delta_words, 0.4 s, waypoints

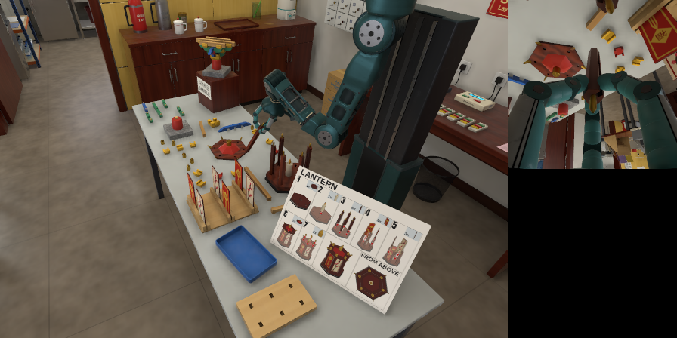R 45 651 1087, -39 91 10, -74 -25 -62, 13, tips 0 -14 152, 13 8 152, -13 8 152. Base. Camera 896, 1 62 78, 100 -2 0

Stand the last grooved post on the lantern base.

R right 98 down 8 away 60 tipaway 4 ccw 9 tipright 15 open 2t500526484i473480478m526480479 B500500500
